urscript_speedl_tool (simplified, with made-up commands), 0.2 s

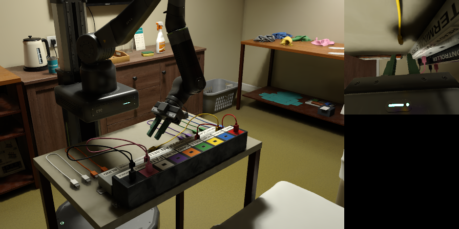R -66 503 1039, -51 62 -60, 77 1 -64, 26. Base. Camera 566, 0 38 93, 100 0 0

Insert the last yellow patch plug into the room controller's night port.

speedl(in_tool([0.103, 0.005, 0.082, -0.01, 0.10, 0.01]), a=5)
rq_move(195)
set_base([0.000, 0.000, 0.00])
